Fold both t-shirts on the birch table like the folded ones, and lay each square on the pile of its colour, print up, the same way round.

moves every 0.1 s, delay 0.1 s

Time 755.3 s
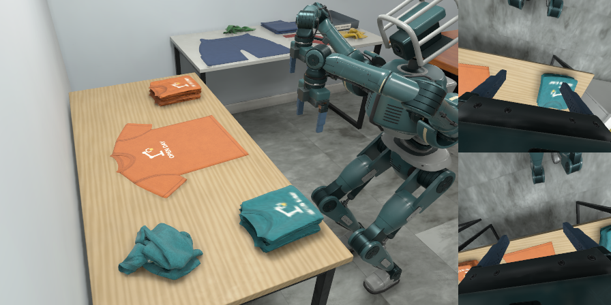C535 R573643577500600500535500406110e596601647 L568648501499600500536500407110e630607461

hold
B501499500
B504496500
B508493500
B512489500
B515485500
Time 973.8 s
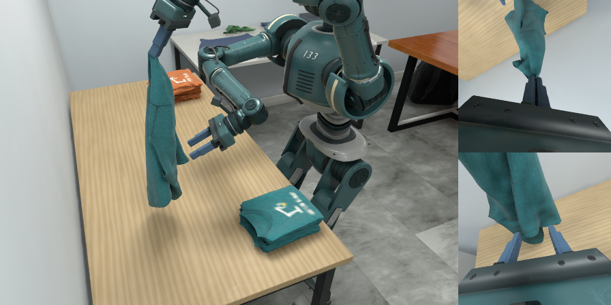C535 R473650463415550485482500598055e489610538 L459574454447585496470477407002e561542443

R480512495e499492502
R487507497e499495502
hold
hold
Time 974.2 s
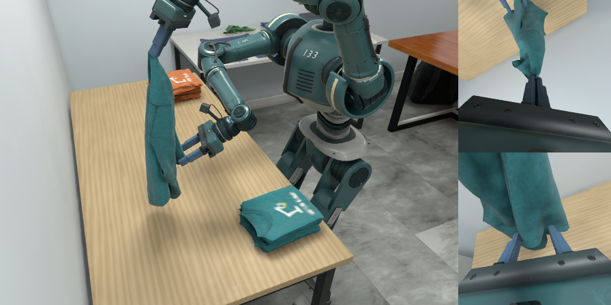C535 R467654461415551484482500598055e489608537 L459575454447585496470477407002e561541443

hold
hold
hold
hold
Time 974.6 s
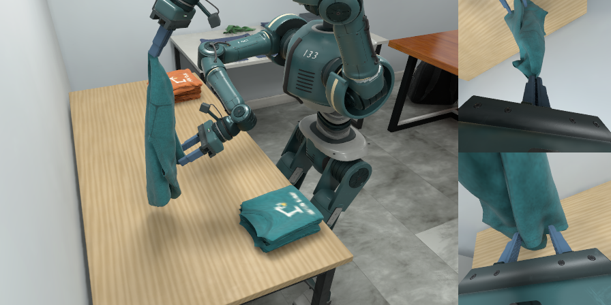C535 R467653461415551484482500598055e488607538 L459574454447585496470477407002e561541443

hold
hold
hold
hold
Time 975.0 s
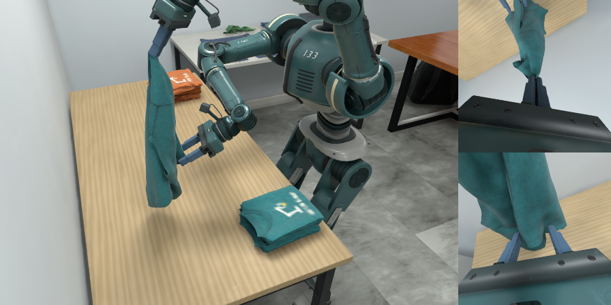C535 R467653461415551484482500598055e488607538 L459574454447585496470477407002e561541443

hold
hold
hold
hold
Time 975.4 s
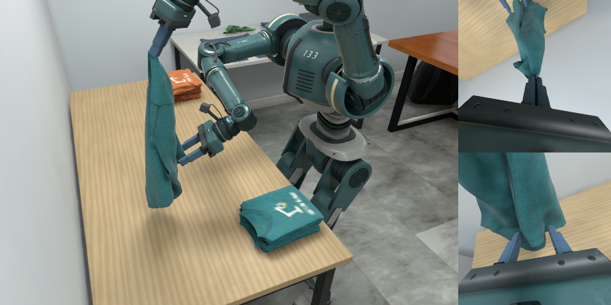C535 R467653461415551484482500598055e488607538 L459574454447585496470477407002e561541443

hold
hold
hold
hold
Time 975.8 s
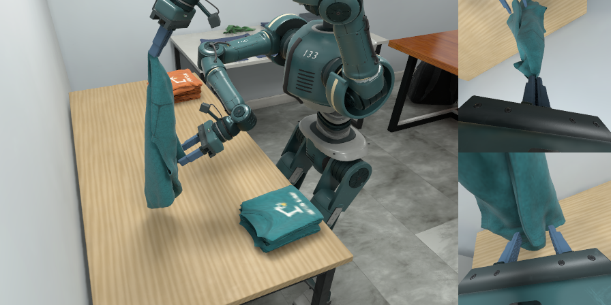C535 R467653461415551484482500598055e488607538 L459574454447585496470477407002e561541443

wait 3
R500500500500500500460
R500500499500500500460e501495498
R501500499500500500460e501492498
R501500499500500500460e501496499
R500500500
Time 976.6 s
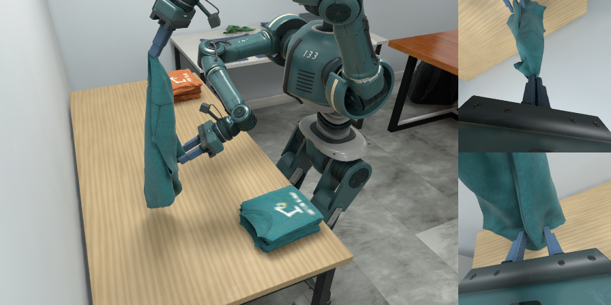C535 R467653461415550484482500598032e489606537 L459574454447585496470477407002e561542443

hold
hold
hold
hold
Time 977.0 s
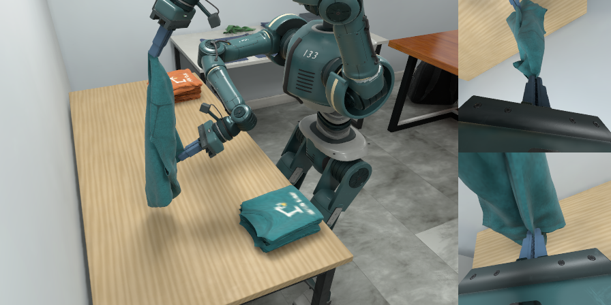C535 R467653461415551484482500598002e489606537 L459575454447585496470477407002e561541443

hold
hold
R500500499e500497499
Re502494497
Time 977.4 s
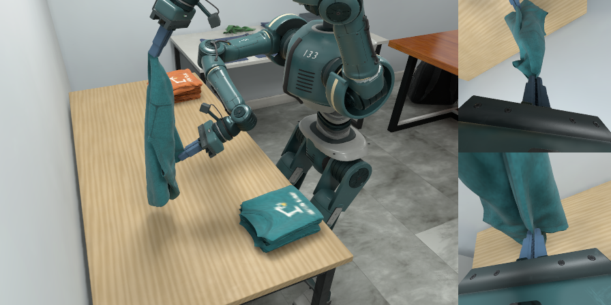C535 R467654461415551484482500598002e489605537 L459574454447585496470477407002e561541443

R501500499
R501500499
hold
hold
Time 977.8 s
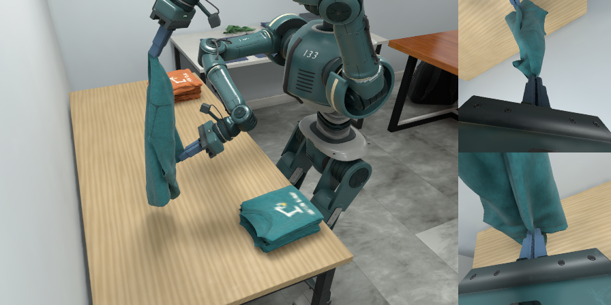C535 R468654461415550484482500598002e489604536 L459574454447585496470477407002e561541443

hold
hold
hold
hold
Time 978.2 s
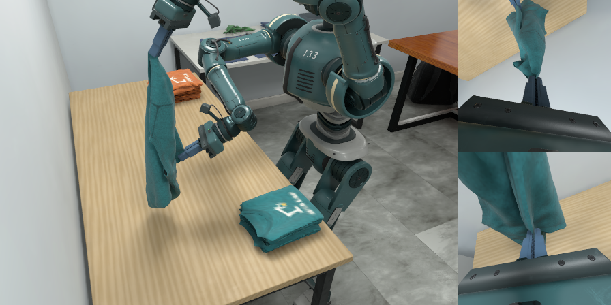C535 R468654461415551484482500598002e489604536 L459574454447585496470477407002e561541443

hold
hold
R498495514504494500500 L502500499499503500500
R496491529509489499500 L505500497497506500500
R494490535511488498500 L506499497496507499500
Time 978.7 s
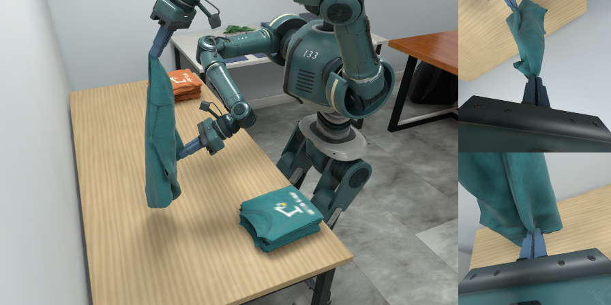C535 R467652465416551481476496597002e488603539 L460575454447585496467476409002e561541443

R494490534512488498500 L506500498497506499500
R494489534512487498500 L505501497497506499500
R495488533511487498500 L505500497497507499500e502504492
R495486532511488498500 L506500497497507499500e502505490
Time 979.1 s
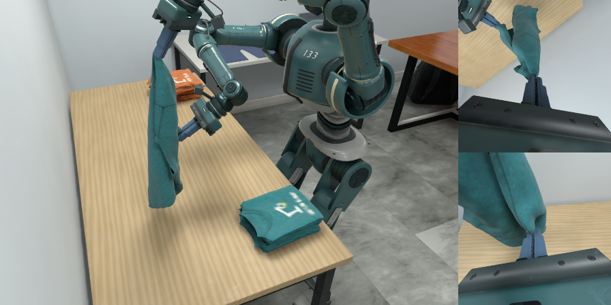C535 R465647480422558475457481588002e481594557 L462575452448585497458472414002e563541440

R494484531512488499500 L506501496496506499500e502505490
R493482529512488499500 L506500497496506499500e502503492
R493480528511488498500 L505500498497507499500e503501495
R493479527511488498500 L506500497497507499500
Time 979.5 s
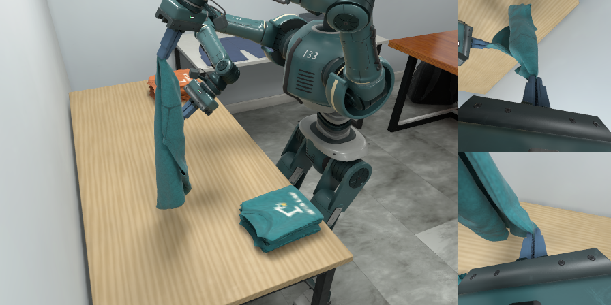C535 R462639495429565471439466572002e480583579 L465575451449586498448468421002e565543436

R493477527512487498500 L506500496497507499500
R494476525512487498500e511483535 L506500497497507499500
R493475523511487498500e513483532 L506500497496507499500
R492474521511488498500 L505500497496507499500
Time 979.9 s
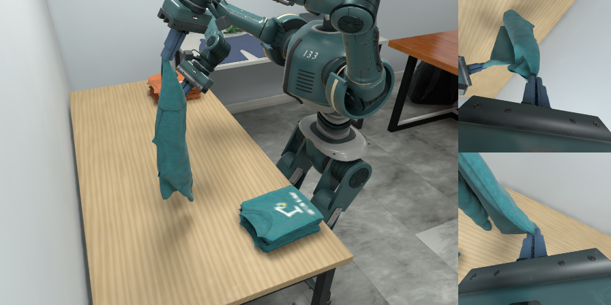C535 R460630505436571470427458554002e483578592 L468575450450587499440465428002e566544434

R492471519512488498500 L505500497497507499500e501505492
R492469516512487499500 L505501497497506499500e501506490
R492469515511487499500 L506500496497506499500e501505491
R492468515511487498500 L506500497497507499500
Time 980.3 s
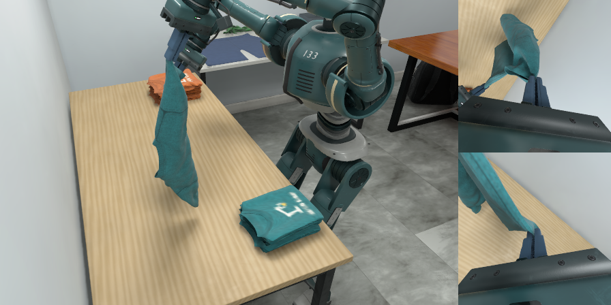C535 R456615513445578471417452529002e489571604 L470575448452587499432462437002e567546430

R492468514512488498500 L505501497497507499500
R492467510512488499500 L505501497497506499500
R493467506511488499500 L505500497497506499500
R493465504511488498500 L506499497496507499500
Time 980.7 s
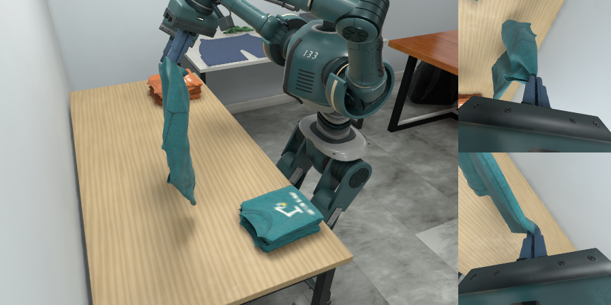C535 R453600518452584475413451505002e492567604 L473575447453588500426460446002e568547428

R493466503511488498500 L506500497496507499500
R494465502510488499500 L505500497497506499500
R494465501510488499500 L505501497497506499500
R494465501510488499500 L505501497497506499500
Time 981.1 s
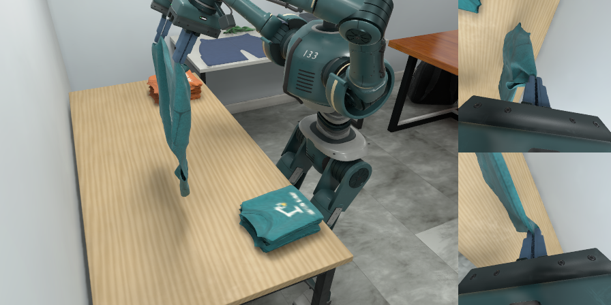C535 R450587519457588480413454484002e492563599 L475575446454589500421459454002e569547427

R494467501510489499500 L505500497497506499500
R496480501506493499500
R499494500502498500500
hold
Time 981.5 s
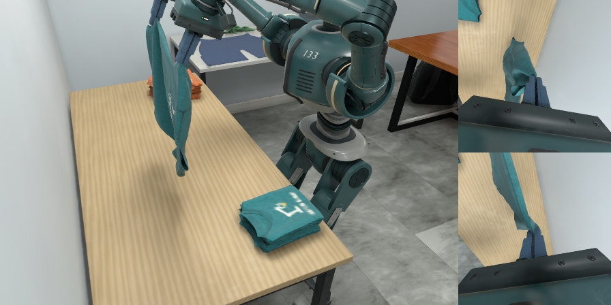C535 R448576519461591485415458468002e494558591 L476575445455589500418458461002e570548426

L500500500
hold
hold
hold
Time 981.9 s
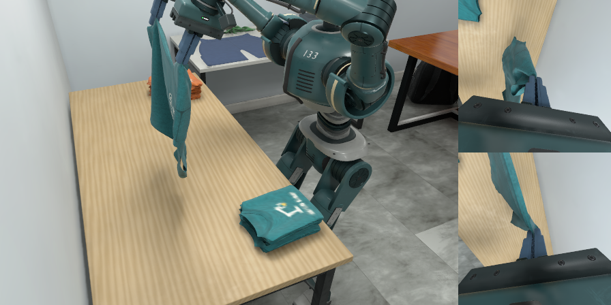C535 R448576519461591485415458468002e494558591 L476575445455589500418458461002e570548426

hold
hold
hold
hold
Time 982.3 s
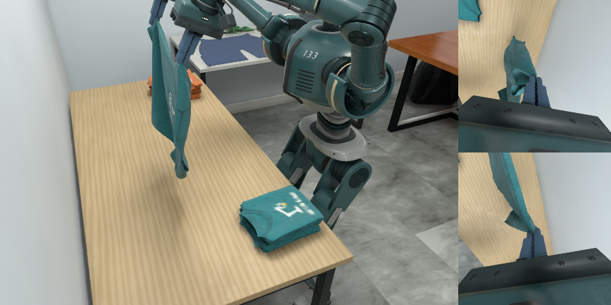C535 R448576519461591485415458468002e494558591 L476575445455589500418458461002e570548426

hold
hold
hold
hold
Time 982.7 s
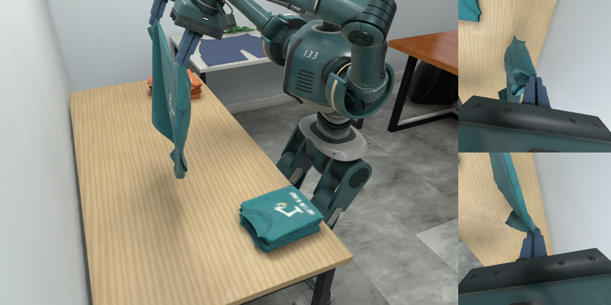C535 R448576519461591485415458468002e494558591 L476575445455589500418458461002e570548426

hold
hold
hold
hold
